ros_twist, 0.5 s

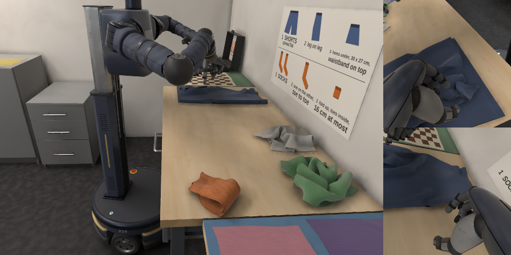R 402 -28 305, -7 4 -100, 51 86 0, 30, tips 15 15 125, 15 78 125, 6 43 74, -10 40 66, -21 39 59. L 283 284 222, -26 2 -97, -18 98 7, 21, tips 15 -22 125, 15 -73 126, 6 -43 74, -10 -40 66, -21 -39 59. Base. Camera 437 -1190 624, -8 89 -45, 99 11 4

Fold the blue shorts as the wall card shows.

right_twist: {linear: {x: 0.000, y: 0.000, z: 0.000}, angular: {x: 0.00, y: 0.00, z: 0.00}}
right_gripper: {position: 0.030}
right_thumb: {thumb_x: 0.000, thumb_y: 0.000, thumb_z: 0.000}
right_index: {index_x: 0.000, index_y: 0.000, index_z: 0.000}
right_middle: {middle_x: 0.000, middle_y: 0.000, middle_z: 0.000}
right_ring: {ring_x: 0.000, ring_y: 0.000, ring_z: 0.000}
right_little: {little_x: 0.000, little_y: 0.000, little_z: 0.000}
left_twist: {linear: {x: -0.009, y: -0.046, z: -0.018}, angular: {x: 0.51, y: 0.10, z: 0.42}}
left_gripper: {position: 0.018}
left_thumb: {thumb_x: -0.002, thumb_y: -0.001, thumb_z: 0.000}
left_index: {index_x: 0.000, index_y: 0.004, index_z: -0.001}
left_middle: {middle_x: 0.000, middle_y: 0.000, middle_z: 0.002}
left_ring: {ring_x: 0.000, ring_y: 0.001, ring_z: 0.000}
left_little: {little_x: 0.000, little_y: 0.000, little_z: 0.000}
cmd_vel: {linear: {x: 0.000, y: 0.000}, angular: {z: 0.000}}
